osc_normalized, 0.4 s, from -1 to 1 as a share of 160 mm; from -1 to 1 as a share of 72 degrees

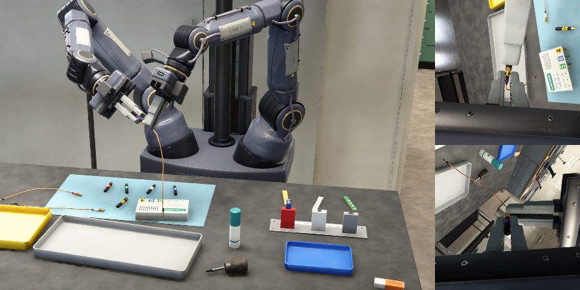R 516 -97 259, 47 81 -34, -41 54 73, 8. L 531 -57 254, 54 -31 -78, -77 19 -61, 8. Camera 1938 412 845, -89 -19 -40, -22 98 1

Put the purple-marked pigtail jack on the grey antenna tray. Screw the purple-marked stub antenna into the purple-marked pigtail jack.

[0.003, -0.002, 0.003, 0.331, 0.574, -0.238, 1.00, -0.001, 0.002, 0.000, 0.000, 0.000, 0.000, 1.00]
